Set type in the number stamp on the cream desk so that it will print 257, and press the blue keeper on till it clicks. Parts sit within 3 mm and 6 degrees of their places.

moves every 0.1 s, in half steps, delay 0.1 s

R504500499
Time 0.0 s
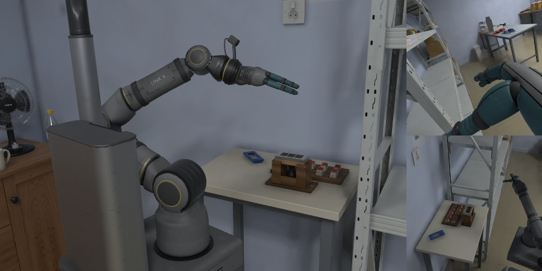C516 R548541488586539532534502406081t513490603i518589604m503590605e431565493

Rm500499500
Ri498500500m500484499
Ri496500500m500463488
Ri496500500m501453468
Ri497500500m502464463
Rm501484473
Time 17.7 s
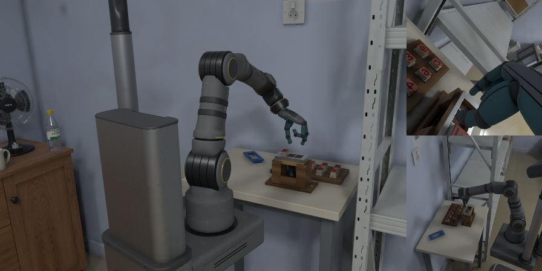C516 R578601560501600499584499446017t512518604i513560605m505536562e512533511

R611550507
R603556507
R592560506500498500500
R584560506i500501500
R567554506
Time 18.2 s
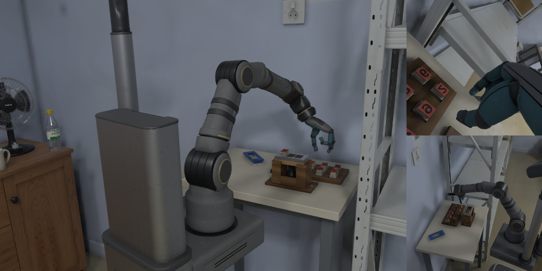C516 R599611562500600499585499447017t512518604i513560605m505536562e524542521

R550542504502500500500
R532524502
R515512501502500500500
hold
R502500500
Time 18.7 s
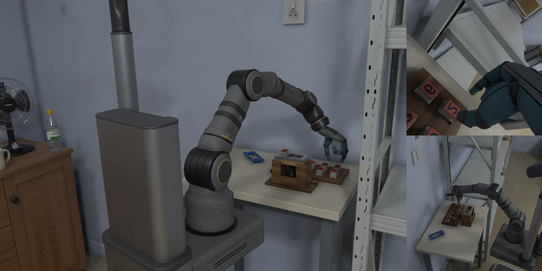C516 R608618562500600500585500447018t512518604i513561605m505536562e529546524

hold
hold
hold
R500512498
R498526499
R498542499
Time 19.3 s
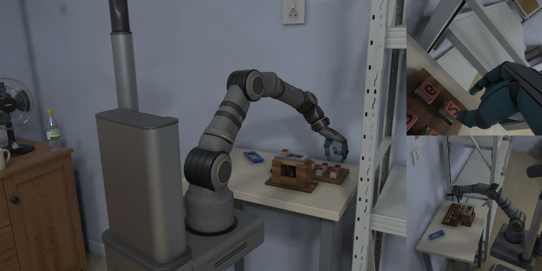C516 R608619562500600500585500447018t512518604i513561605m505536562e529547524

R498548500
R498548499
R498542500
R500528498
R500516500
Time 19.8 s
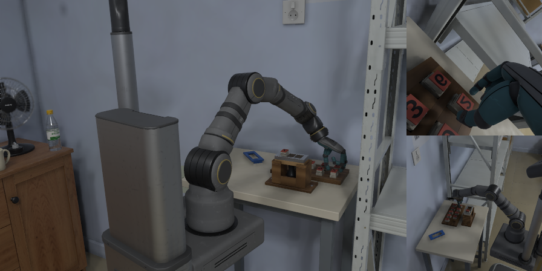C516 R607628562500600500585500447018t512518604i513561605m505536562e530549527

hold
Rt501503500i500498500
Rt501505500i500496500
Ri500496500
Rt500504500i500496500
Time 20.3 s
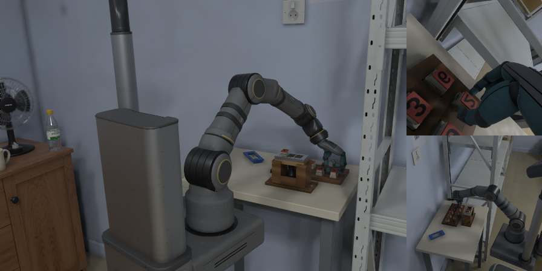C516 R607629562500600500585500447012t513522604i513558605m505536562e530549527

Rt500504500i500496500
Ri500496500
Rt500504500i500495500
Rt500499500i500495500
Rt500501500i500499500
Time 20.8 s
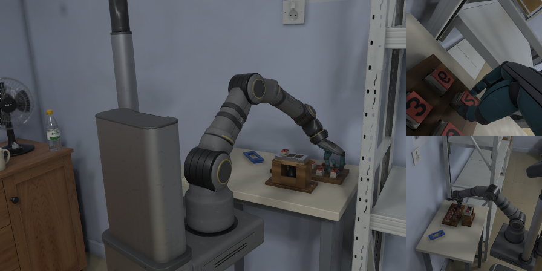C516 R607629562500600500585500447007t513525605i513553606m505536562e530549527

Rt501506498i501495498
Rt501513496i502491496m500500498
Rt501515496i502488496m500500497
Rt501513496
Rm500500497
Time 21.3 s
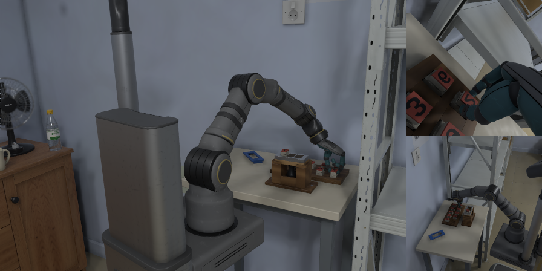C516 R607629562500600500585500447005t513527604i513552605m505536559e530549527

Rm500500497
hold
Rm500500497
hold
hold
R501480498m500501498
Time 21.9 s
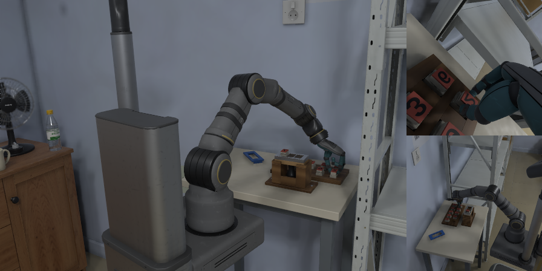C516 R607629562500600500585500447005t513527604i513552605m505536555e530549527

R500460498500498500500
R495438497500482502500
R486428495500460502500
R475428492499434504500
R468436489497414505500
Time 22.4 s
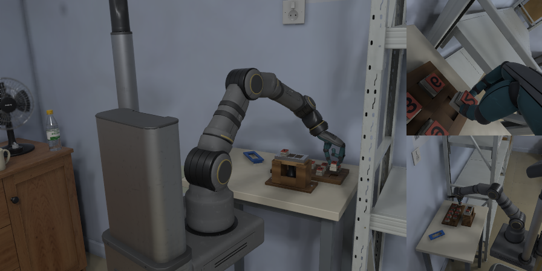C516 R605618562499600500592501462005t513527604i513553605m505537553e526542521

R464442488497402505500
R462448489497398505500
R460450487497396503500
R460454487497396503500
R460456487494396501500
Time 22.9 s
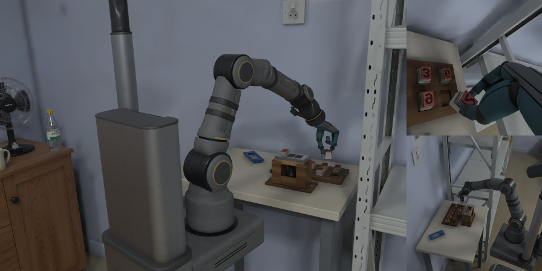C516 R597608559497600496595504530005t513527604i513553605m505537553e518532504

R462460487494396501500
R460464487494396501500
R458468488496394501500
R456470490496394501500
R456472490496394501500
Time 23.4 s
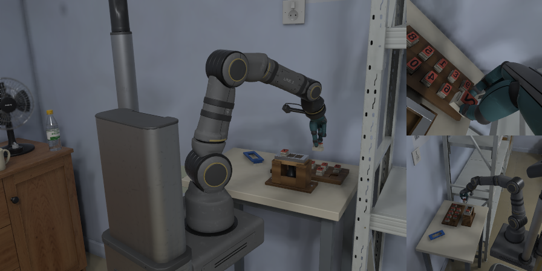C516 R589601556502600491552507585005t513527604i513553605m505537553e514530496

R456476490496394501500
R456478488494394501500
R458486488496394499500
R460490487496394499500
R462500489496394499500
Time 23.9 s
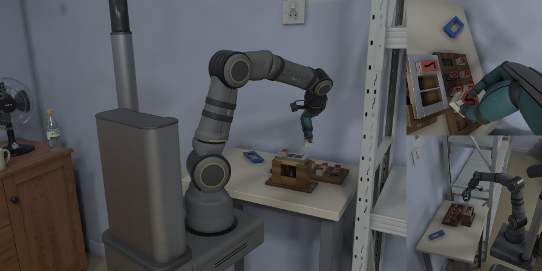C516 R580597554510599492482510598005t513527604i513553605m505537553e517531495

R466504488495396497500
R468510489497400497500
R470512489499408496500e536514503
R477512491500424498500
R484510494500444498500
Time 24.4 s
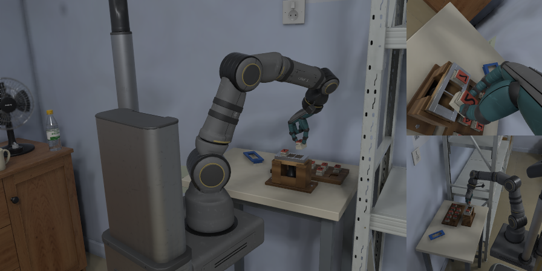C516 R574598552516599499425513565005t513527604i513553605m505537553e524533496

R493506496498468499500
hold
hold
hold
R502508501505500503500
R506518500508500506500
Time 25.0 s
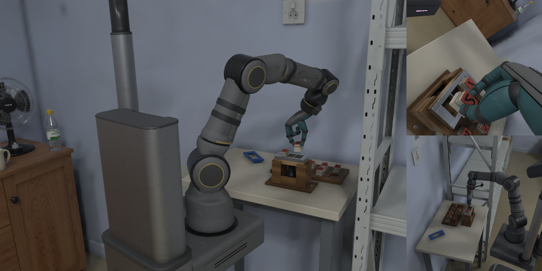C516 R573599552517599500417514554005t513527604i513553605m505537553e526534497

R506524500
R506522499
R502518500
R500514500
R496510499
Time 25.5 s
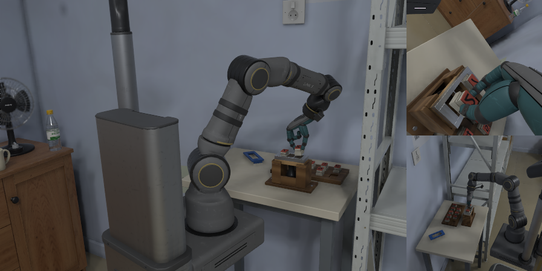C516 R574603552514599504416510554005t513527604i513553605m505537553e528535497

R493506498
R495504497499498504500
R500504498501498512500
R506508500499498519500
R509512502499500523500
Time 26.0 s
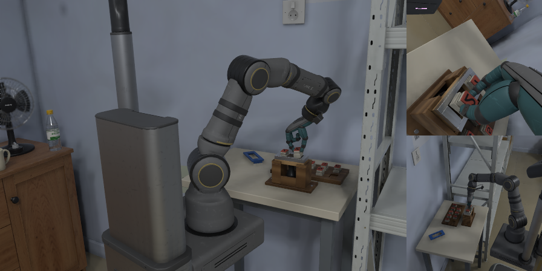C516 R573604552511599504416507553005t512527604i513552605m505537553e530536497

R511516501499500523500
R509518502499500521500
hold
hold
R502502500
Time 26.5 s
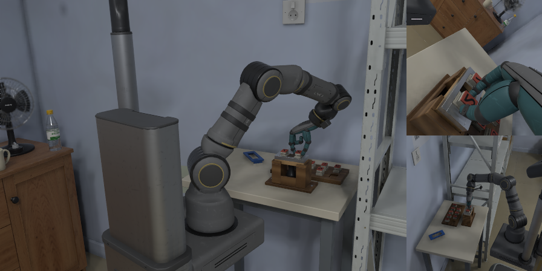C516 R574607552497600503415496553005t513527604i513552605m505537553e537540498

hold
hold
hold
Rt501506498i501494498
Rt500499500i500499500
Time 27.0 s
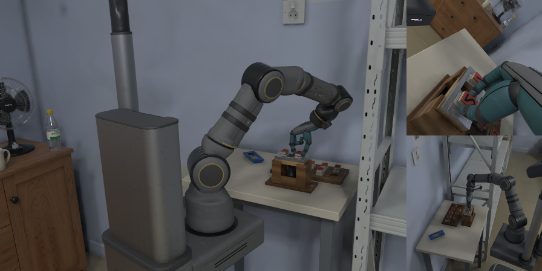C516 R574608552497600503415496553006t513527604i513552605m505537553e537540498

Ri500501500
Rt500499500i500502500
Rt500498500i500502500
Rt500497500i500503500
Rt500495500i500505500m500499503
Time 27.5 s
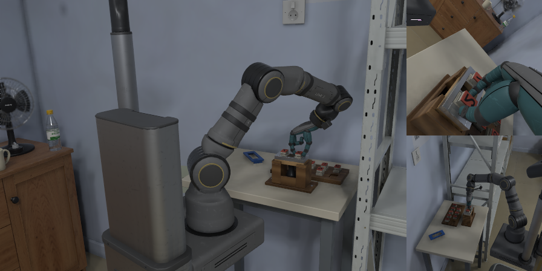C516 R574608552497600503415496553010t513524604i513555605m505537553e537540498

Rt500495500m500499506
Rm500499506
Rm500500505
R500490500500502500500i499501500m500500504
R500474502
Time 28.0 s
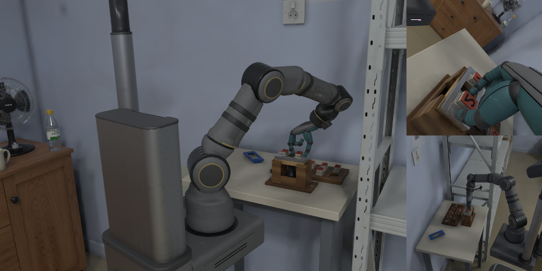C516 R574607552497600503415496553016t513519604i513560605m505536561e537540498

R502460508500518500500t500499500
R505458521500542500500
R509464535498568500500t500498500i500501500
R512472547498586500500
R514486558498594500500t500498500i500502500
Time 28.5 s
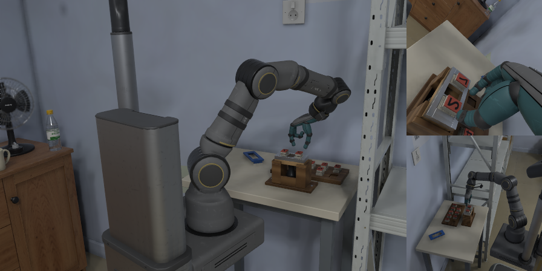C516 R575600556498600503435497576018t513517604i513561605m505536562e531537497

R518500572498598499500
R521516583498598499500t500498500i500502500
R525530591498598499500
R524542597500596500500t500498500
R526552597500592500500i500501500
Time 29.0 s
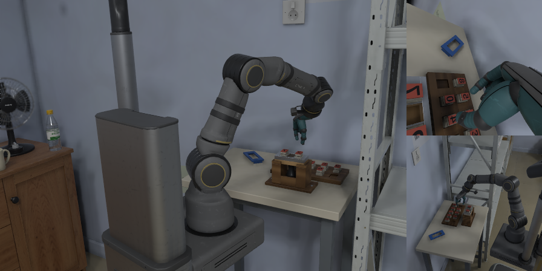C516 R579603572500600501497499600022t512515604i513563605m505536562e525534500

R523558593500584500500
R522562587498574499500
R517560576500562498500
R515550560500548498500
R510536541501532498500
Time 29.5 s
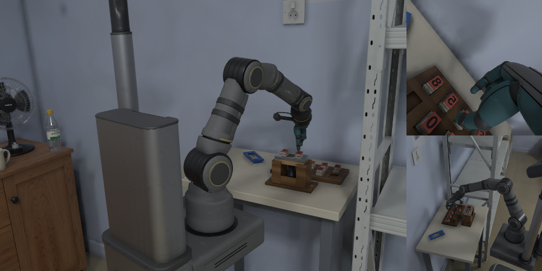C516 R583615589499600500547500589023t512515604i512564605m505536562e526537511

R506520523
hold
hold
hold
hold
R501514498498500500500
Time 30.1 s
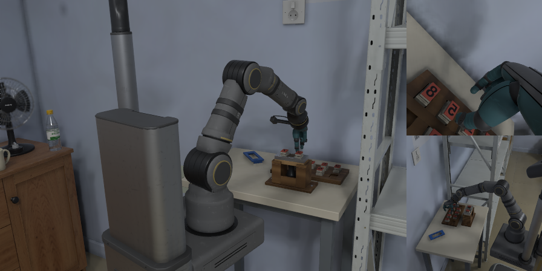C516 R584617592500600501553499585023t512515604i512564605m505536562e525539514

R501528498
R501544496
R501550498
R501548498
R501544498
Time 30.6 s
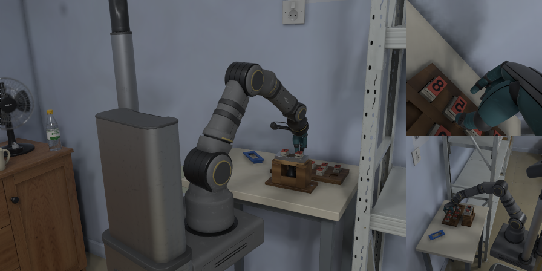C516 R584625592500600500553500585023t512515604i512564605m505536562e528541516

R500530498
R500516498500502500500
hold
Rt500503500i500497500
Rt500505500i500494500
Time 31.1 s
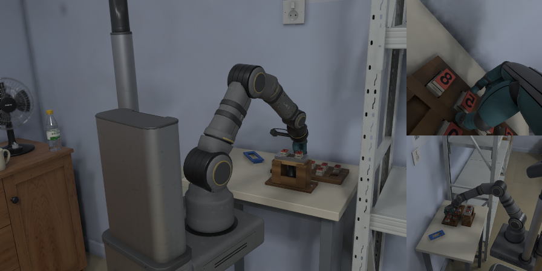C516 R584629591500600500554500584022t512515604i513564605m505536562e529542517

hold
Rt500504500i500494500
Rt500504500i500494500
Ri500494500
Rt500499500i500498499
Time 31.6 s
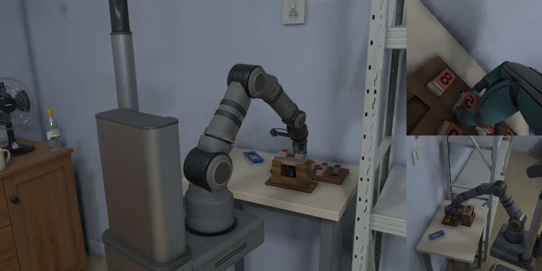C516 R584629591500600500554500584013t512520604i512556606m505536562e529542517

R502500500t501505499i501494498m500500499
Rt501510498i502489497m500500497
Rt501514496i502487496
Rt501513497m500500497
Rt501514497i502487496m500500497
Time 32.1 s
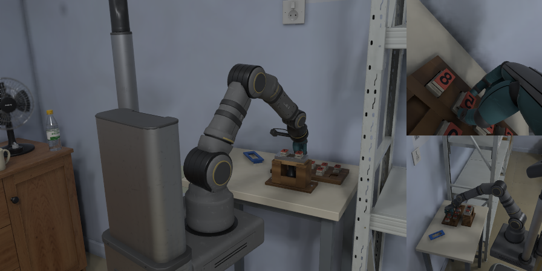C516 R584629591500600500554500584012t513521604i513554605m506536559e529542517

hold
Rm500500497
hold
hold
R500482500m500500498
R500464498
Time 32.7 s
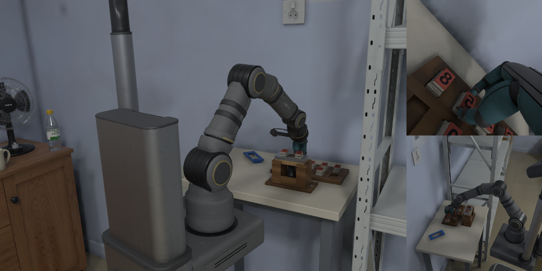C516 R584629591500600500554500584012t513521604i513554605m506536555e529542517

R496438491
R491422480500500498500m500501499
R482408459499500494500
R473404441500500492500
R466406422500500490500
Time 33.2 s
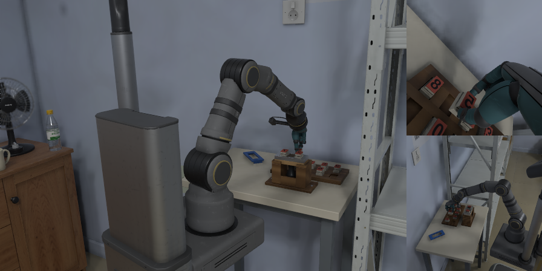C516 R582614586503600500554499584012t513521604i513554605m506537553e521535510

R461412411500500490500
R457422401499500488500
R454432398501500487500
R452454397501500485500
R455478400499500488500
